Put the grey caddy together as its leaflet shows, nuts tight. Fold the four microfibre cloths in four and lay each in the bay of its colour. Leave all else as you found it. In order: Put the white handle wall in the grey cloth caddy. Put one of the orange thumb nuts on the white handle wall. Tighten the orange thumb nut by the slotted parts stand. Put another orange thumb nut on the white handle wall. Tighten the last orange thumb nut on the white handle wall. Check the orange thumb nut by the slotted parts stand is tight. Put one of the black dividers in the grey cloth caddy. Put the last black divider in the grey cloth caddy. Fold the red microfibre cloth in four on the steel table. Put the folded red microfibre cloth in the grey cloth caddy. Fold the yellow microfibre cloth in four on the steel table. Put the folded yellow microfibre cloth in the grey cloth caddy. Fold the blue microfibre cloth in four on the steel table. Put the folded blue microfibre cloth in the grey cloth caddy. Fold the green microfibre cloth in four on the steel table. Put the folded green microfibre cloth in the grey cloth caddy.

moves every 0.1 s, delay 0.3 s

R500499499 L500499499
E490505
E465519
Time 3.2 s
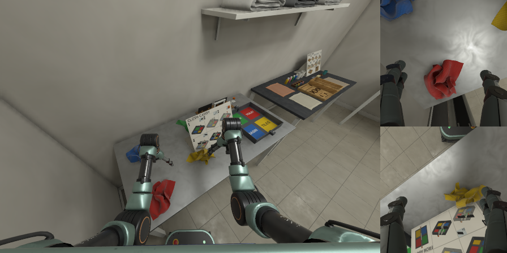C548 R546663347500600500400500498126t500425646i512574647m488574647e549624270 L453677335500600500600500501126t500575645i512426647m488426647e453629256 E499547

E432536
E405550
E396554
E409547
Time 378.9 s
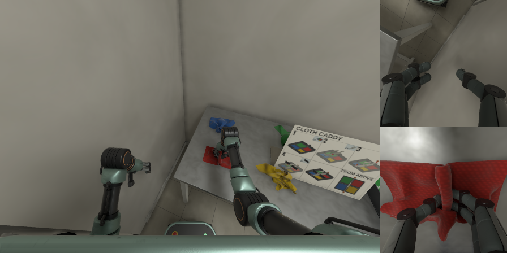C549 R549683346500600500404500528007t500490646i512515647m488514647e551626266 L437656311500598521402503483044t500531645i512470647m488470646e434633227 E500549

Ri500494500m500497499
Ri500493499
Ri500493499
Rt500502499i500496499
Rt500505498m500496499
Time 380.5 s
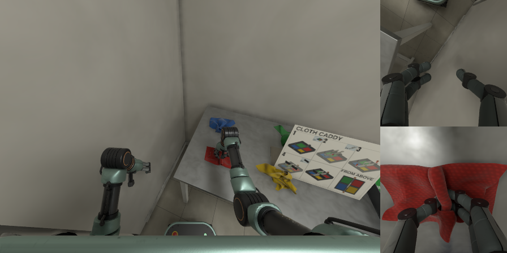C549 R549684346500600500404500528000t500492645i512508646m488509646e551626266 L437656311500598521402503483044t500531645i512470647m488470646e434633227 E500549

R500496499
R500489499
R500481499
R500476498
R500473498502500500500
R501473498504500501500
R502474498505500502500
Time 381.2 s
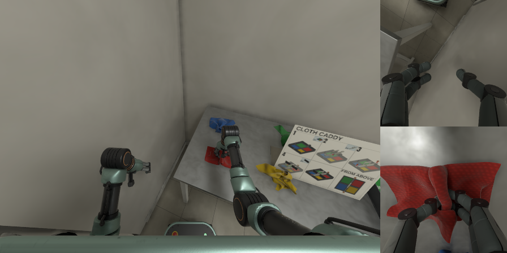C549 R548679345500600500404500528000t500492645i512509646m488509646e551625266 L437656311500598521402503483044t500531645i512470647m488470646e434633227 E500549

R502474498505500503500
R502474498505500503500
R502474498506500503500
R501475498506500502500
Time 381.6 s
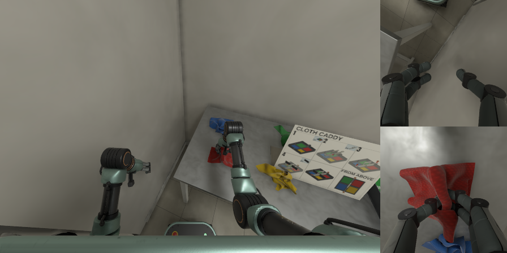C549 R549668345498600506404497528000t500492645i512509646m488509646e551626264 L437656311500598521402503483044t500531645i512470647m488470646e434633227 E500549

R501474498506500502500
R501474498505500503500
R501474498505500503500
R502478499505500502500
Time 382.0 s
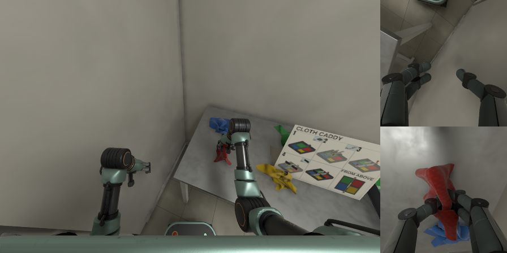C549 R549658345495599514404491528000t500492645i512509646m488509646e552627262 L437656311500598521402503483044t500531645i512470647m488470646e434633227 E500549

R501482499504500502500
R501490498502500501500
hold
R500499499
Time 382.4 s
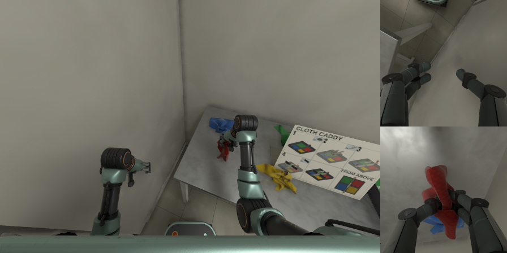C549 R550648345491597521405485527000t500492645i512509646m488509646e554628262 L437656311500598521402503483044t500531645i512470647m488470646e434633227 E500549

hold
hold
hold
hold
